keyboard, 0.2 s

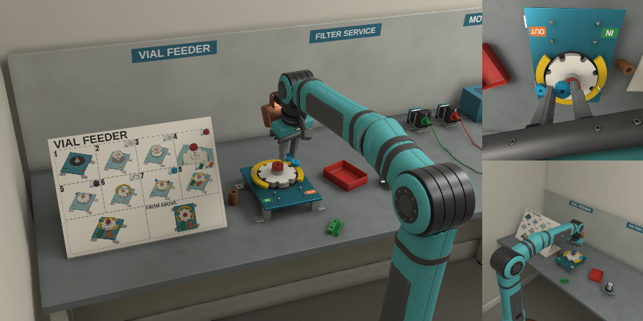R 148 870 1429, -4 99 14, -84 4 -55, 25. Camera 1012, 1 53 85, 100 -2 0

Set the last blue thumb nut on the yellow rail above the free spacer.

> a41 f8 w5 k3 q11 l2 x9
